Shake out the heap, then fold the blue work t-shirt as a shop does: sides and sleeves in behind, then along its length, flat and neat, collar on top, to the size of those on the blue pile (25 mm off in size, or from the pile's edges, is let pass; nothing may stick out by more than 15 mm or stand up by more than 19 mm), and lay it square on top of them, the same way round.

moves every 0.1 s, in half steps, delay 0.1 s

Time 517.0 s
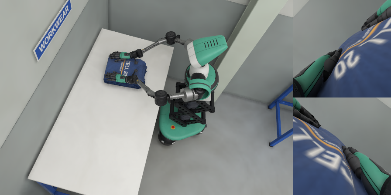C558 R489948614455590499410455497029t556604574i527643596m504653601r483645597l460623585e603900660 L483946563456589511586545478030t556396574i527357598m505346602r482356598l460377585e573885487

Rt499500500 Lt499500500i501498496
Lt498500500i501498494
Rr499500500 Lt497500500i500500498m500502502
Lt498499500i499502503
Lt498499500
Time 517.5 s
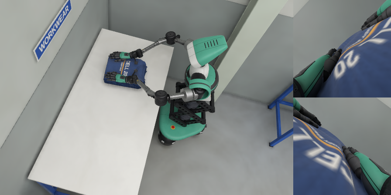C558 R489948614455590499410455497029t555604574i527643596m504653601r482645597l460623585e603900660 L483946563456589511586545478031t553396574i527355592m505346602r482355597l460377585e573885487

Li499502505
Rr501500500
Rt501500500 Li500501502
hold
Lt499500501
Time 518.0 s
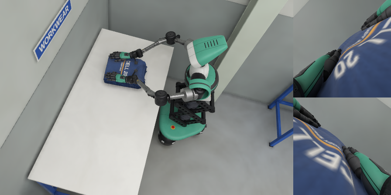C558 R489948614455590499410455497029t556604574i527643596m504653601r482645597l460623585e603900660 L483946563456589511586545478029t552395574i527356597m505347602r482355597l460377585e573885487

Lm499502502
R500502500 Li500501501
R500504500 L500506500
R500506500 Lm500501502
R500508500 L500508500
R500508500499500498500m501500501 L500510500
R500510500r500499501 L500510500499500496500m501502502
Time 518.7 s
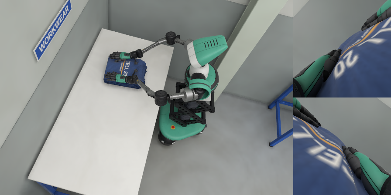C558 R489949614455589499411455497029t556604574i527643596m504654601r482645597l460623585e603900660 L483946563456589511586545478029t552395575i527356597m504346602r482355597l460377585e573885487

R500510500t499500501 L500510500t500500499
Rm500499502
Ri499500502 L499510498
Rt501499501 Lt499500500m501503503
Rm500500499 Lt498499501i500502502
